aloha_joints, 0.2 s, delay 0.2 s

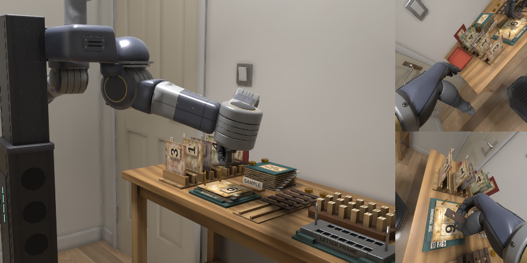R joints 60 77 -90 102 96 -59 -31, 451 -145 108, 1 2 -100, 38 92 2, 18, tips 15 30 124, 24 62 125, 6 64 125, -10 42 56, -22 42 51. L joints 88 79 -46 131 98 -103 27, 307 276 259, -12 0 -99, -96 24 12, 96, tips 15 12 123, 21 -106 124, 4 -106 125, -13 -107 122, -28 -104 102. Torso joints 568. Base. Camera -396 -1170 443, 57 80 -18, 81 -58 2
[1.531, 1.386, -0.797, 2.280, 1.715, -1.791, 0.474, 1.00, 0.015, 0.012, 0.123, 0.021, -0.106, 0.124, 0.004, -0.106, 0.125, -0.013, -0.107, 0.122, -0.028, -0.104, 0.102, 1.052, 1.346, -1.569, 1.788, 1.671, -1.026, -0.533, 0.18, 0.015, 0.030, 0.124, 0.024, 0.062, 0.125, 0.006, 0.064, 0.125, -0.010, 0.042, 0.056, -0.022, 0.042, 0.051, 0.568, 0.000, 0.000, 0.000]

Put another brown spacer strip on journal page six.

[1.532, 1.385, -0.796, 2.281, 1.716, -1.792, 0.475, 1.00, 0.015, 0.012, 0.123, 0.021, -0.106, 0.124, 0.004, -0.106, 0.125, -0.013, -0.107, 0.122, -0.028, -0.104, 0.102, 0.794, 1.323, -1.518, 1.626, 1.822, -1.165, -0.863, 0.03, 0.016, 0.041, 0.121, 0.023, 0.056, 0.123, 0.006, 0.059, 0.123, -0.011, 0.042, 0.056, -0.022, 0.042, 0.051, 0.568, 0.000, 0.000, 0.000]
